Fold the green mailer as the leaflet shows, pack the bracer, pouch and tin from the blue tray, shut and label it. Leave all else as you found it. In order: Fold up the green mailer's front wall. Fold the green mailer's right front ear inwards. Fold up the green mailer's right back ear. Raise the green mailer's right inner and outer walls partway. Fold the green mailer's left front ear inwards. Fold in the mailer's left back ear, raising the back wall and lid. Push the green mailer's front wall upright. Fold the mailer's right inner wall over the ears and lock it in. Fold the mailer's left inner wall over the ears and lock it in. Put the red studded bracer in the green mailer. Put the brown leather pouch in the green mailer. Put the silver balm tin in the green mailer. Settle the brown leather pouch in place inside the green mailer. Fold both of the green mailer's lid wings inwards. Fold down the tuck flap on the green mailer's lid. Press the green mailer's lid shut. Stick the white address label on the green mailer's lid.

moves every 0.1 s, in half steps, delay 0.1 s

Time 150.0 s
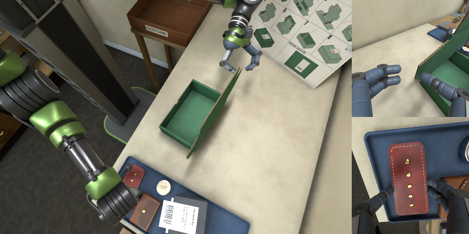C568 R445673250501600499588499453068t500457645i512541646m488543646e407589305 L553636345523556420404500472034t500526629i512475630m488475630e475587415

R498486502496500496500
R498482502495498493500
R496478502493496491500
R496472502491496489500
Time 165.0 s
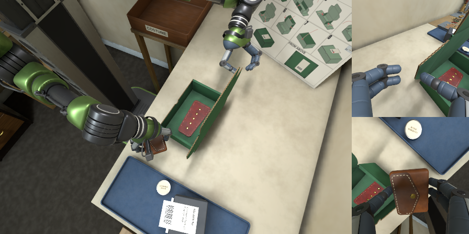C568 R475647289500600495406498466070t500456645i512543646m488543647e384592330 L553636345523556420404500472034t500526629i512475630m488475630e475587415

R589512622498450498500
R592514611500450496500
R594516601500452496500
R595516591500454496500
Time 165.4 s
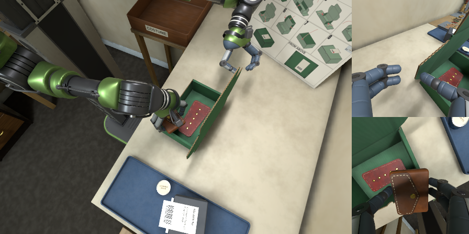C568 R490649310502600494420498439070t500456645i512543646m488543647e390593327 L553636345523556420404500472034t500526629i512475630m488475630e475587415

R596516583500458496500
R590514574500460496500
R579512565502464496500
R554508544502476498500
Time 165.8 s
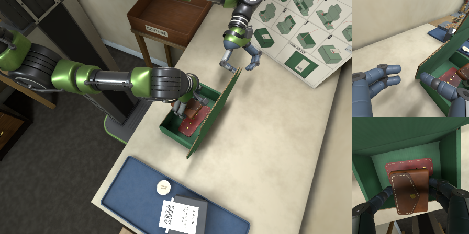C568 R506652323505600495438499421070t500456645i512543646m488543647e405591324 L553637345523556420404500472034t500526629i512475630m488475630e475587415

hold
hold
hold
R496498500500500498500
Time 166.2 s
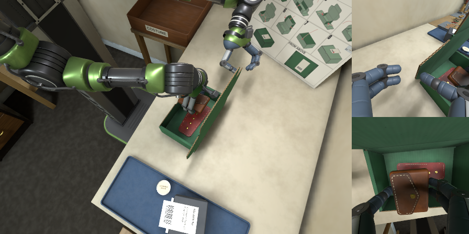C568 R512653328506600496444500417070t500456645i512543646m488543647e412590324 L553637345523556420404500472034t500526629i512475630m488475630e475587415

hold
R500512500
R502536500
R502562500
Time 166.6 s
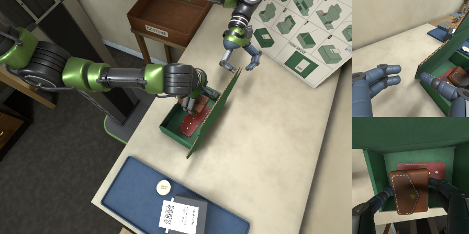C568 R512654328507600496444500417070t500456645i512543646m488543647e412590324 L553636345523556420404500472034t500526629i512475630m488475630e475587415

R498576502
R496572502
R496556502
R498538500
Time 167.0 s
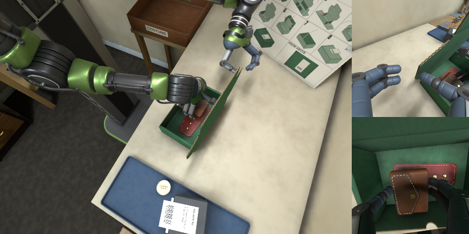C568 R512666328506600496444500417070t500456645i512543646m488543647e415589324 L553637345523556420404500472034t500526629i512475630m488475630e475587415

R498524500
R498514500t500506500i500495500m500496500
Rt500500501i500500501m500500501
Rt500498500i500502500m500502500
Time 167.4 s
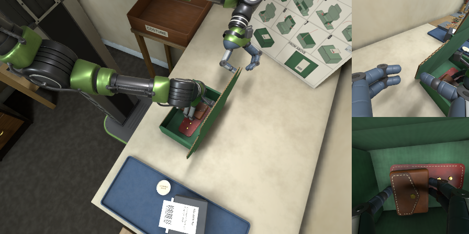C568 R512671328507600496444500417071t500456645i512544647m488544647e416589324 L553637345523556420404500472034t500526629i512475630m488475630e475587415

Rt500497500i500502500m500503500
Rt500497500i500503500m500503500
Rt500494500i500505500m500505500
hold
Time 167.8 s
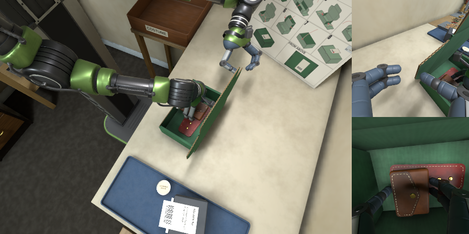C568 R512671328507600496444500417077t500453646i512546647m488547647e416589324 L553637345523556420404500472034t500526629i512475630m488475630e475587415

Rt500497500
R498492500
R498480500
R498464500
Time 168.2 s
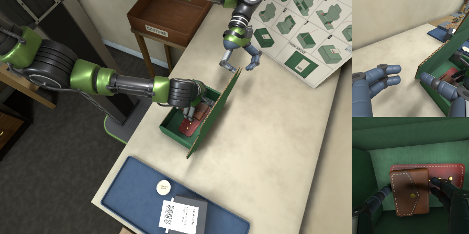C568 R512670328507600496444500417085t500448646i512550647m488550647e416589324 L553637345523556420404500472034t500526629i512475630m488475630e475587415

R498444500
R498436500
R498434500
R476438481500508502500t500508500i500492500m500493500
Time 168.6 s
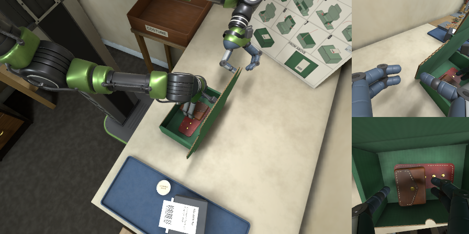C568 R512662328507600496444500417085t500448646i512550647m488550647e414589324 L553636345523556420404500472034t500526629i512475630m488475630e475587415

R441438451502526502500t500501500i500499500m500501500
R408436418502542504500t500505500i500496500m500497500
R389438397502554504500t500504500i500495500m500496500
R384446385502556504500i500495500m500493500
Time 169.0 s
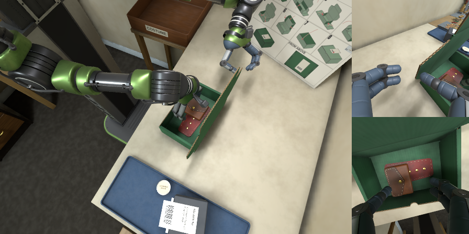C568 R502651319505600496432500427078t500453646i512547647m488548647e405591324 L553637345523556420404500472034t500526629i512475630m488475630e475587415

R387458375502558504500t500505500i500495500m500496500
R394474366502558502500i500496500m500496500
R405488359502558502500t500503500i500498500m500499500
R419500354502558502500t500507499i500494499m500494499
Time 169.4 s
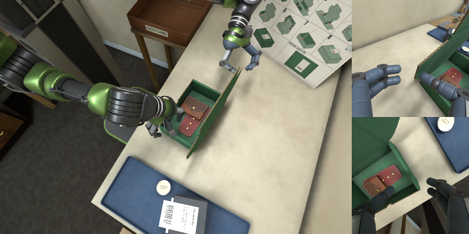C568 R484644297502600497411500454067t500458646i512541647m488542647e390593327 L553636345523556420404500472034t500526629i512475630m488475630e475587415

R438506350502556502500t500502500i500499500m500499500
R462512349502554502500t500499500m500499500
R490514352502550502500
R515514361502548500500
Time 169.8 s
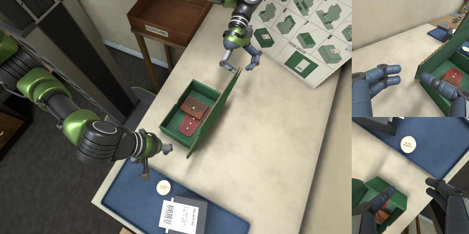C568 R474645273500600499401500485062t500460646i512539647m488540647e389593327 L553636345523556420404500472034t500526629i512475630m488475630e475587415

R528514372502544500500
R527510400500534500500
R516506441500520500500
hold
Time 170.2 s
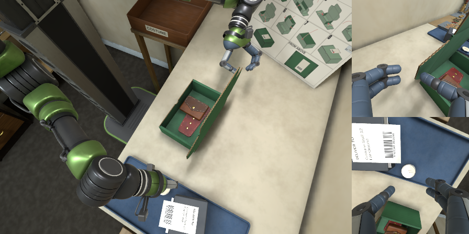C568 R478648252500600501400499508064t500459646i512539647m488540647e400592317 L553637345523556420404500472034t500526629i512475630m488475630e475587415

hold
hold
hold
R500532500
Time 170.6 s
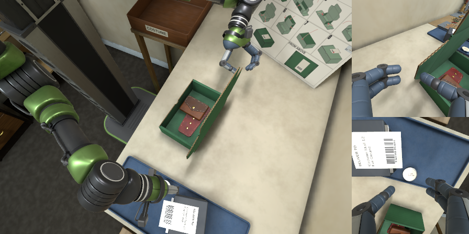C568 R478648251500600500401500510064t500459646i512539647m488540647e401591315 L553636345523556420404500472034t500526629i512475630m488475630e475587415

R500566500
R498594500
R496596500
R496582502
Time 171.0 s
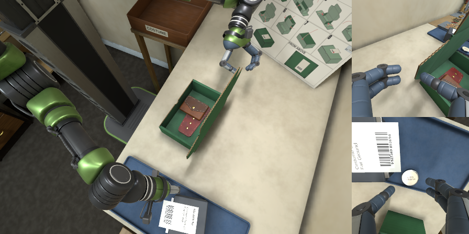C568 R479659250499600501401499510064t500459646i512539647m488540647e402591314 L553637345523556420404500472034t500526629i512475630m488475630e475587415

R496564502
R498546502
R498534502
R498522502
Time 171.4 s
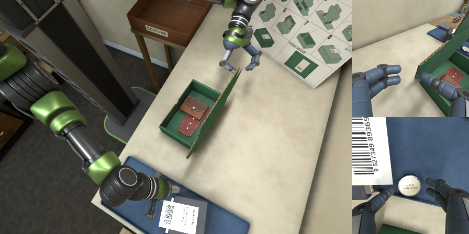C568 R478670251500600500401500510064t500459646i512539647m488540647e403591312 L553636345523556420404500472034t500526629i512475630m488475630e475587415

R500514500t500504500i500496500m500496500
Rt500511500i500489500m500488500
Rt500504500i500497500m500497500
R498500502t500502500i500498500m500498500
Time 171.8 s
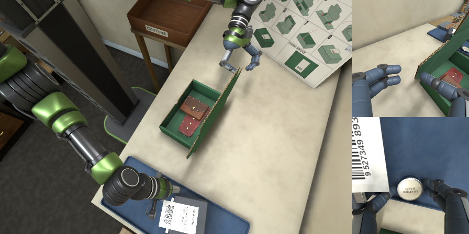C568 R479673250500600500401500510052t500465646i512534647m488534647e404590312 L553636345523556420404500472034t500526629i512475630m488475630e475587415

Rt500501500i500499500m500498500
Rt500506499i500495499m500494499
Rt500511498i500491498m500491498
Rt500512497i500491498m500491498
hold
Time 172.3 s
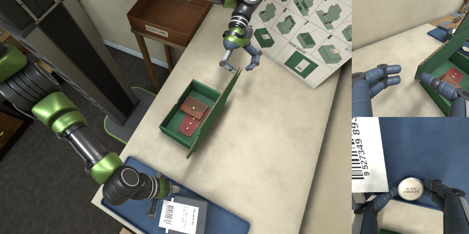C568 R479673251500600500401500510048t500467645i512532646m488532647e404590312 L553636345523556420404500472034t500526629i512475630m488475630e475587415

R498490502t500511498i500491499m500491499
R498482502m500491498
R498470502
R498462500
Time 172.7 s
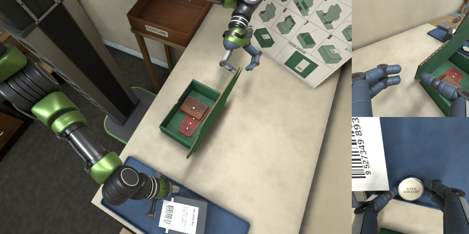C568 R478672251500600500401500510047t500468645i512532647m488532647e404590312 L553636345523556420404500472034t500526629i512475630m488475630e475587415

R498450500
R498438502
R492414515500496500500
R484396536500490500500
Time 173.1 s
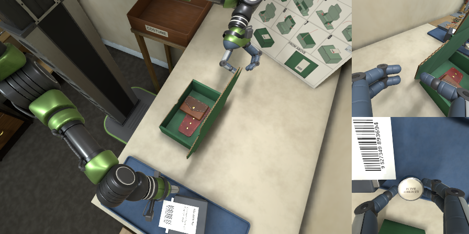C568 R478664250500600500401500510047t500468645i512531647m488532646e402591314 L553636345523556420404500472034t500526629i512475630m488475630e475587415

R468408573500486502500
R456434608500484502500
R459462636500484502500
R476478648500484500500
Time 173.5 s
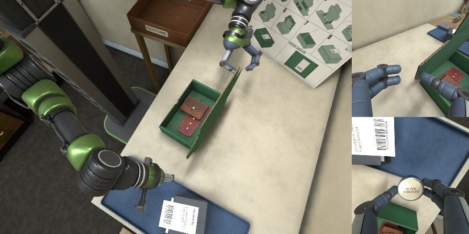C568 R475650258500600500400500505047t500468645i512531647m488531646e395592322 L553637345523556420404500472034t500526629i512475630m488475630e475587415

R504490649502484500500
R531500642502484500500
R554506633502484500500
R571510624502484500500
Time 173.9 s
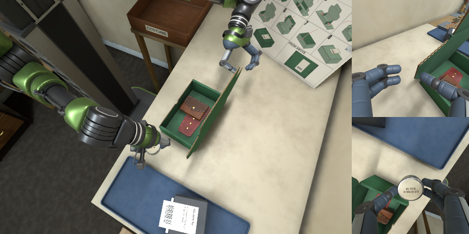C568 R474647286499600499400499494047t500468645i512531647m488531646e383592331 L553636345523556420404500472034t500526629i512475630m488475630e475587415

R580514611502486498500
R586518598502486498500
R589524572502488498500
R585526548502490498500
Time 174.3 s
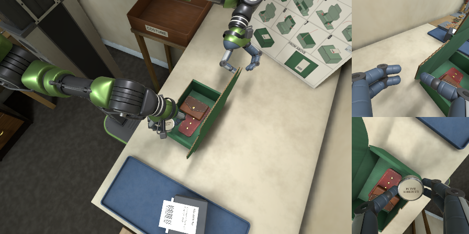C568 R487649305499600499401499485047t500468645i512531647m488531646e387593328 L553637345523556420404500472034t500526629i512475630m488475630e475587415

R560520525
R531510511500496498500
hold
hold
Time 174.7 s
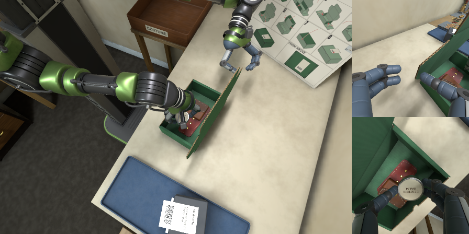C568 R498653312499600500402499481047t500468645i512531647m488531646e396592325 L553637345523556420404500472034t500526629i512475630m488475630e475587415

R496498500500500498500
hold
hold
R505526494
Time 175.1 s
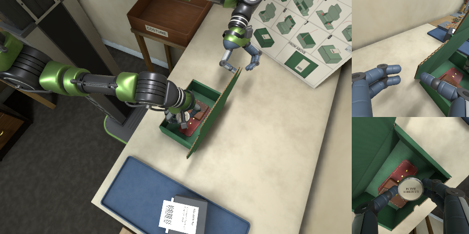C568 R498653312500600500402500480047t500468645i512531647m488531646e396592325 L553636345523556420404500472034t500526629i512475630m488475630e475587415

R509554489
R507576489
R505578494
R498566498
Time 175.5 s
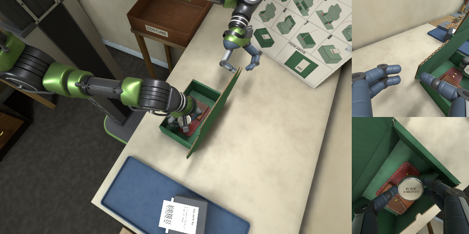C568 R500660310500600500402500480047t500468645i512531647m488531646e399592325 L553636345523556420404500472034t500526629i512475630m488475630e475587415

R498548500
R498530500
R498518500t500508499i500493499m500494499
Rt500503500i500498500m500498500
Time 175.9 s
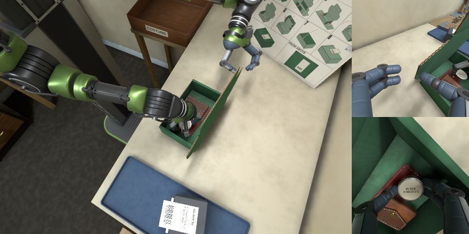C568 R500669310500600500402500480047t500468645i512531647m488531646e401592324 L553636345523556420404500472034t500526629i512475630m488475630e475587415

Rt500499500i500501500m500501500
Rt500498500i500502500m500502500
Rt500497500i500503500m500503500
Rt500496500i500504500m500504500
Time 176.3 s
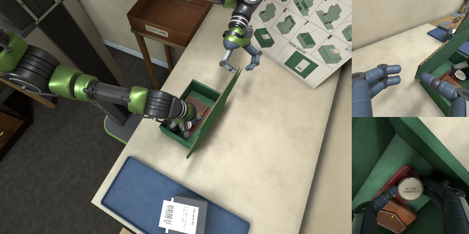C568 R500671310500600500402500480050t500466645i512533647m488533647e401592324 L553637345523556420404500472034t500526629i512475630m488475630e475587415

Rt500496500i500505500m500505500
hold
Rt500498500
hold
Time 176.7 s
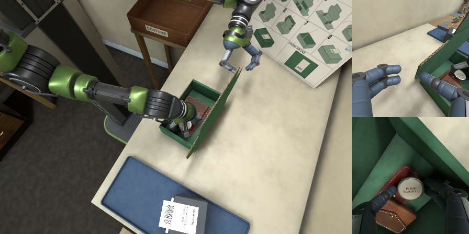C568 R500671310500600500402500480059t500461645i512538647m488538647e401592324 L553636345523556420404500472034t500526629i512475630m488475630e475587415

R498496502
R498488502
R498474500
R498454500
R498438500
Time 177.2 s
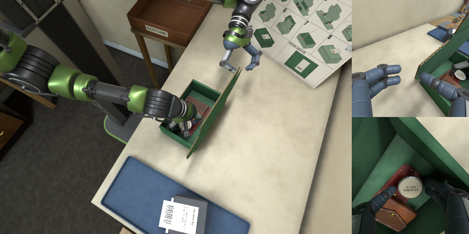C568 R500669310500600500402500480060t500461645i512538647m488538647e400592324 L553637345523556420404500472034t500526629i512475630m488475630e475587415

R498434500
R498436502500496500500
R491442505496470502500
R487442509490442503500
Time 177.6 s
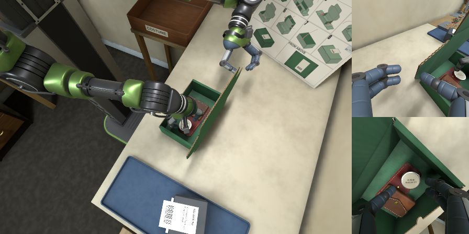C568 R500659310500600500402500480060t500461645i512538647m488538647e398592325 L553636345523556420404500472034t500526629i512475630m488475630e475587415

R482444514486418498500
R482444514487410494500
R482448514489410489500
R485452512494420485500
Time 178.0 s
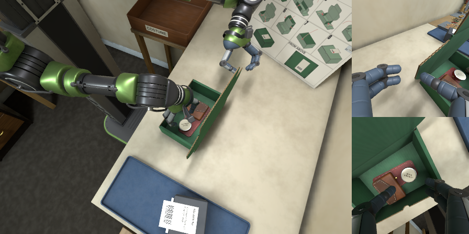C568 R498650312502600493418498443060t500461645i512538647m488538647e397592325 L553637345523556420404500472034t500526629i512475630m488475630e475587415

R487468509497444490500
R494484503499472494500
hold
hold
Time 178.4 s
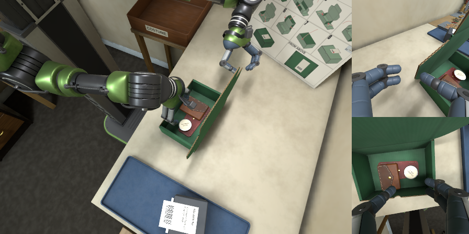C568 R496643313512599492444500417060t500461645i512538647m488538647e396592325 L553636345523556420404500472034t500526629i512475630m488475630e475587415

hold
hold
R510506523502500502500t500492500i500508500m500508500
R523512545506500505500t500489500i500512500m500511500
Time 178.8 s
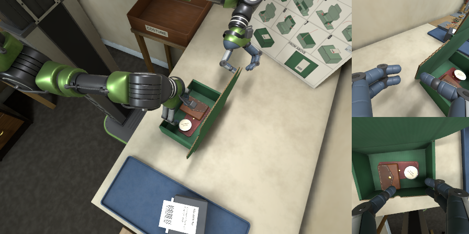C568 R496643313512599492444500417060t500461645i512538647m488538647e396592325 L553637345523556420404500472034t500526629i512475630m488475630e475587415

R535520562507500507500t500490500i500510500
R539524565507500509500
R535536562505500509500
R530546554505500509500
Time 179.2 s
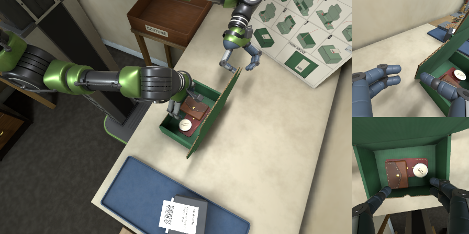C568 R501647322508600495444501417081t500450646i512548647m488548647e402592325 L553636345523556420404500472034t500526629i512475630m488475630e475587415

R522556541505500507500
R513562528505500507500
R506564517505500507500
R503562512
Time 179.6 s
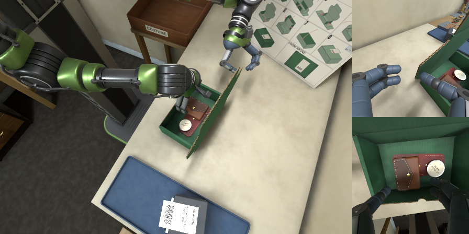C568 R506656330503600498444500417082t500450646i512549647m488549647e409591325 L553637345523556420404500472034t500526629i512475630m488475630e475587415

R501558506502500502500
R498554504
R498544500
R498532500t500504500i500496500m500496500
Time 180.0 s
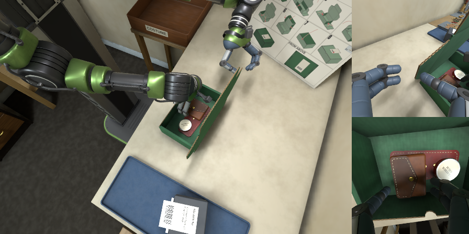C568 R506666331500600500444500417082t500450646i512549647m488549647e413590325 L553637345523556420404500472034t500526629i512475630m488475630e475587415

R498518500500500500500t500505500m500495500
R496508500t500505500i500496500m500495500
Rt500501500i500495500m500495500
Rt500502500i500498500m500498500
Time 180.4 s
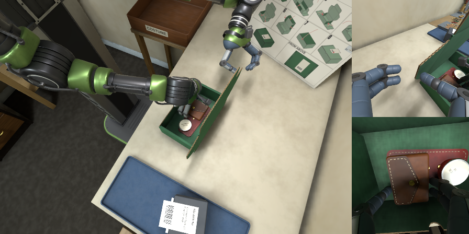C568 R506671331500600500444500417075t500453645i512545647m488545647e414589325 L553637345523556420404500472034t500526629i512475630m488475630e475587415

Rt500507500i500496500m500495500
Rt500512500i500493500m500493500
Rt500512499m500492499
R498500500t500512499i500491500m500490500
R500498498t500512499i500490499
R505496494
R511494491m500490499
R513496489
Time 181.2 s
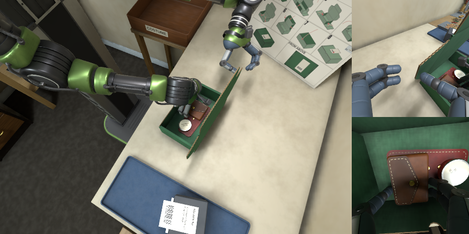C568 R507671331500600500444500417070t500456645i512544647m488544647e414589324 L553636345523556420404500472034t500526629i512475630m488475630e475587415

R511498493
R504502496t500508500i500494500m500493500
Rt500503500i500498500m500498500
Rt500499500i500501500m500501500
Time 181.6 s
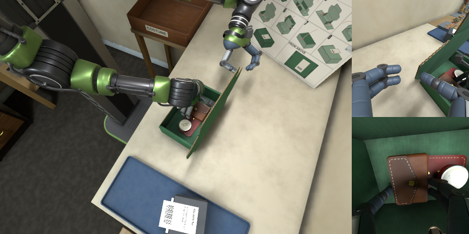C568 R509670330500600500444500417070t500456645i512543647m488543646e417589324 L553637345523556420404500472034t500526629i512475630m488475630e475587415

Rt500498500i500502500m500502500
R498500500t500497500i500503500m500503500
Rt500497500i500504500m500504500
Rt500497500
Ri500502500m500502500
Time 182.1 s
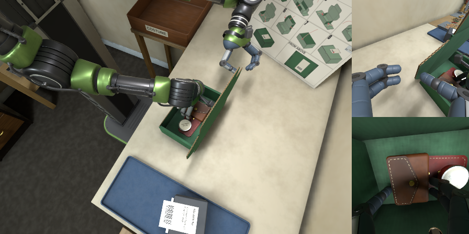C568 R509671330500600500444500417078t500452645i512548647m488547647e417589324 L553637345523556420404500472034t500526629i512475630m488475630e475587415

R498496500
R498484500
R496468500
R496446500
R492426499
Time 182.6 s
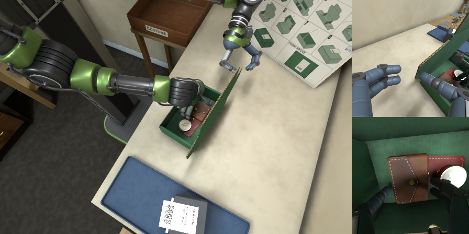C568 R509669330500600500444500417081t500450645i512549647m488548647e416589324 L553636345523556420404500472034t500526629i512475630m488475630e475587415

R481402486497500494500
R465386468494500485500
R446398442488500483500
R436420427488500483500
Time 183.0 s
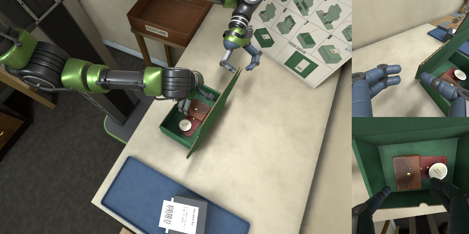C568 R508656329502600499444500417081t500450645i512549647m488548647e409591324 L553637345523556420404500472034t500526629i512475630m488475630e475587415

R450454440491500489500
R471478467
hold
hold
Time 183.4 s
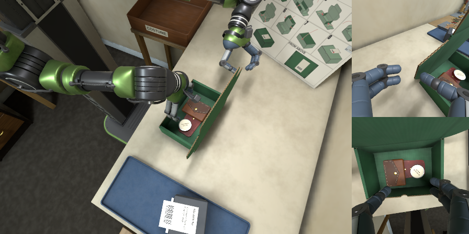C568 R499643318512599493445501417081t500450645i512549647m488548647e398592325 L553636345523556420404500472034t500526629i512475630m488475630e475587415

hold
hold
Rt500499500i500501500m500502500
Rt500492501i500508501m500508501
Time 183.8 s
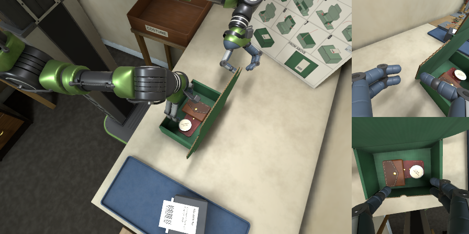C568 R499643318511599493445500417081t500450645i512549647m488548647e398592325 L553637345523556420404500472034t500526629i512475630m488475630e475587415

Rt500483502i500515502m500517502
Rt500481501i500518501m500520500
Rt500484499i500518499m500515499
Rt500489498m500510498
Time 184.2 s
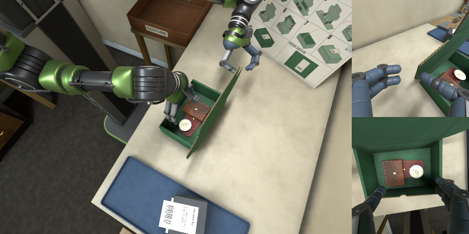C568 R499643318511599493445500417111t500435647i512563648m488564648e398592325 L553636345523556420404500472034t500526629i512475630m488475630e475587415

Rt500494499
hold
Rm500501500
R491498491498496498500t500509500i500492500m500491500
